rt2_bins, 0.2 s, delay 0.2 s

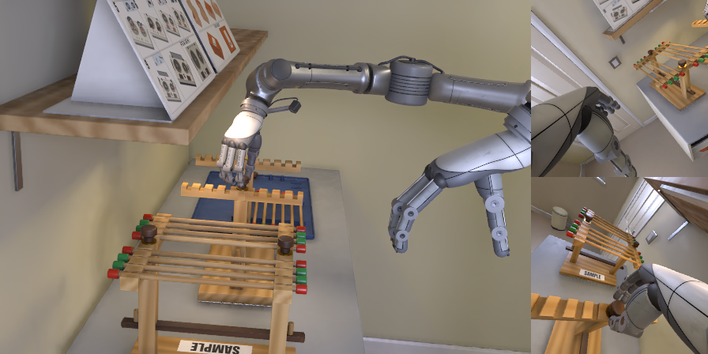R 830 -200 307, 0 0 -100, 41 91 0, 31, tips 15 27 134, 25 74 136, 6 74 135, -11 75 132. L 520 431 460, 0 0 -100, -100 0 0, 104, tips 9 10 133, 25 -112 135, 6 -113 135, -11 -113 131. Base. Camera 717 1145 755, 4 -95 -31, -100 -7 6

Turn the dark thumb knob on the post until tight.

0 128 128 129 128 128 98 197 129 131 129 128 123 128 128 124 128 128 123 128 128 128 128 128 128 128 0 128 128 128 128 128 128 128 128 128 128 128 128 128 128 128
